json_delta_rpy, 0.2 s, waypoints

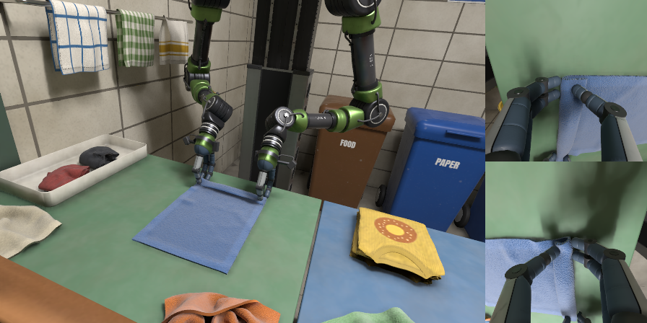R 299 -118 823, 15 1 -99, -99 0 -15, 17, tips 0 -18 145, 12 16 147, -12 16 147. L 298 93 822, 16 0 -99, 99 -1 16, 16, tips 0 17 145, 12 -16 147, -12 -16 147. Base. Camera 1011 264 1273, -86 -29 -43, -36 93 8

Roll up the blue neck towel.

{"right": {"position": {"x": 4.7, "y": -0.5, "z": 0.8}, "rotation": {"roll": 0.0, "pitch": 0.1, "yaw": 0.0}, "grip": 0.07, "thumb": {"thumb_x": 0.0, "thumb_y": 4.0, "thumb_z": 0.0}, "index": {"index_x": 0.0, "index_y": -4.8, "index_z": 0.0}, "middle": {"middle_x": 0.0, "middle_y": -5.0, "middle_z": 0.0}}, "left": {"position": {"x": 4.7, "y": 0.0, "z": -0.2}, "rotation": {"roll": 0.0, "pitch": 0.1, "yaw": 0.0}, "grip": 0.06, "thumb": {"thumb_x": 0.0, "thumb_y": -4.0, "thumb_z": 0.5}, "index": {"index_x": 0.0, "index_y": 5.5, "index_z": 0.0}, "middle": {"middle_x": 0.0, "middle_y": 5.5, "middle_z": 0.0}}, "base": {"forward": 0.2, "left": 0.0, "turn_left": 0.0}}
